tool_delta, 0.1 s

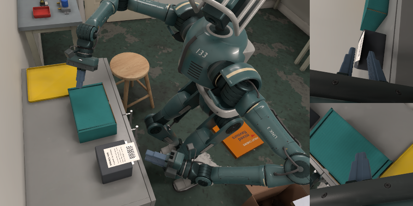R -222 760 723, -13 86 -49, -97 0 26, 0. L 67 829 459, -95 2 32, 2 100 0, 26. Base. Camera 906, 8 76 65, 99 -11 0

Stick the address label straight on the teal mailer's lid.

R500500501500500500501 L499503505501500501500 B500500500
